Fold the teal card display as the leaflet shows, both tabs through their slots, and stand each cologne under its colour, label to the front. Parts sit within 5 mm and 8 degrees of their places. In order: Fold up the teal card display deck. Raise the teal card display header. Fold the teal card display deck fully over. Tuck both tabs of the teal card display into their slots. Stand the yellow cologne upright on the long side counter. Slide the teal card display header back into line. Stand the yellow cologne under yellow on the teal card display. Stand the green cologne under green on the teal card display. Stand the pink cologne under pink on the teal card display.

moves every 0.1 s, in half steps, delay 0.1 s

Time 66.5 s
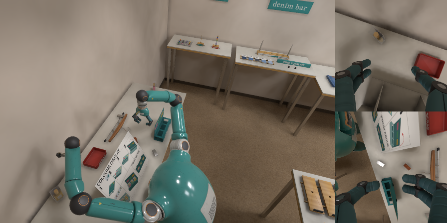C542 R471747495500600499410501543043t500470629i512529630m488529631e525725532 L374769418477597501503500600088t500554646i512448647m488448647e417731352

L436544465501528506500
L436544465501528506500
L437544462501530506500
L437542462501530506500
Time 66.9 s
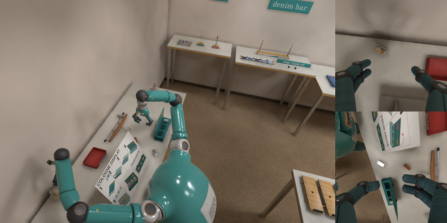C542 R471747495500600499410501543043t500470629i512529630m488529631e525725532 L360778410474596507524500597088t500554646i512448647m488448647e414738344

L441540465503526505500
L455532473503520505500
L471520485502514503500
L485508494
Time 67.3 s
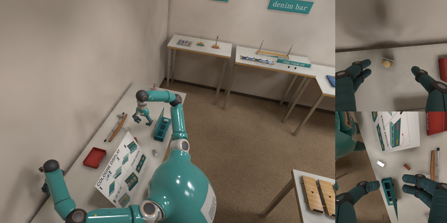C542 R471747495500600500410501543043t500470629i512529630m488529631e525725532 L349786403472595513541500591088t500554646i512448647m488448647e413744339

hold
L500500500
hold
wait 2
L501506497500508500500t500497500m500501500
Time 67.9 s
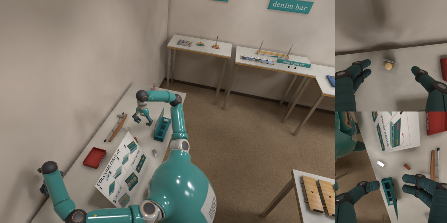C542 R471747495500600500410501543043t500470629i512529630m488529631e525725532 L348787402472595513542500591088t500554646i512448647m488448647e413745339

L500516496500516500500t500493500i500503500m500503500
L498528492500526500500t500494500i500504500m500504500
L499538489500532500500t500497500m500504500
L498542492500524500500t500499500i500504500m500504500
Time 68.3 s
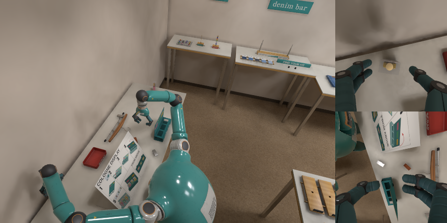C542 R471747495500600500410501543043t500470629i512529630m488529631e525725532 L347791401474595517555500583080t500548646i512451647m488451647e413747337

L500540496500512500500
L500534500t500501500i500501500
L500526500t500495500i500504500m500505500
L500516500t500501500i500501500m500501500
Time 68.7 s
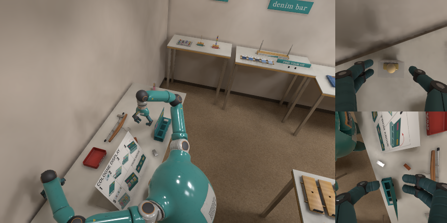C542 R471747495500600500410501543043t500470629i512529630m488529631e525725532 L347799400476595519562500578077t500548646i512453647m488454647e412751334

Lt500496500i500504500m500504500
Lt500501500i500499500m500498500
Lt500498500i500503500m500504500
Lt500496500i500504500m500505500
hold
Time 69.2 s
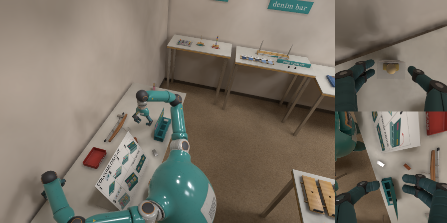C542 R471747495500600500410501543043t500470629i512529630m488529631e525725532 L347801400476595519562500578072t500546646i512456647m488456647e412752334

Lt500495500i500505500m500505500
Lt500495500i500505500m500505500
Lt500495500i500505500m500505500
Lt500495500i500505500m500505500
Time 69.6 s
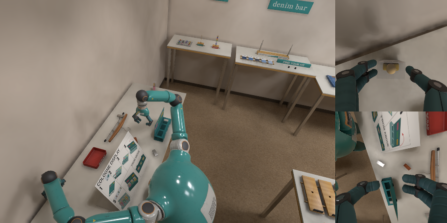C542 R471747495500600500410501543043t500470629i512529630m488529631e525725532 L347801400476595519562500578061t500540646i512461647m488463647e412752334

Lt500495500i500505500m500501500
Lt500500499i500501500
Lt500496499i500503499m500504499
Lt500492499i500506499m500507499
Lt500489498i500508498m500509498
Lm500508499
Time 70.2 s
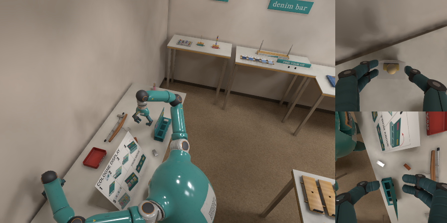C542 R471747495500600500410501543043t500470629i512529630m488529631e525725532 L347801400476595519562500578053t500536645i512466647m488466646e412752334

Lt500489498i500508499m500509499
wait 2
L500486500
L500472500
L503454501
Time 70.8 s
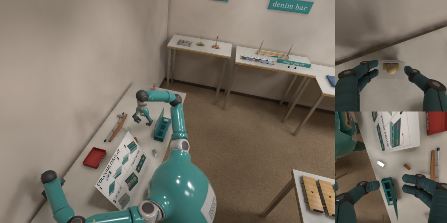C542 R471747495500600500410501543043t500470629i512529630m488529631e525725532 L347799400476595519562500578053t500536645i512465647m488466647e412751334

L505442502
L516430505
L529426507500498500500
L543420510500496500500e513462499
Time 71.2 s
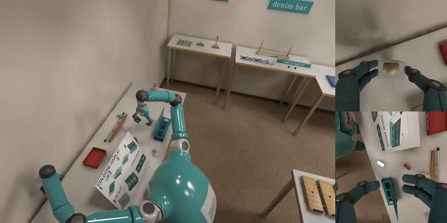C542 R471747495500600500410501543043t500470629i512529630m488529631e525725532 L350786401476595519562500578053t500536645i512465647m488466647e413747336

L554420513500496500500e515460498
L556418514500496500500e516460500
L556418514499496498500
L555418515499496498500
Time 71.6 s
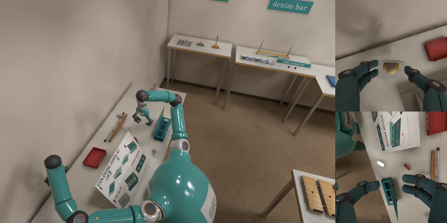C542 R471747495500600500410501543043t500470629i512529630m488529631e525725532 L361768404475595519559500580053t500536645i512465647m488466647e416739335

L556418517500496500500
L557418516500496500500
L556418514498496501500
L555418515498496501500
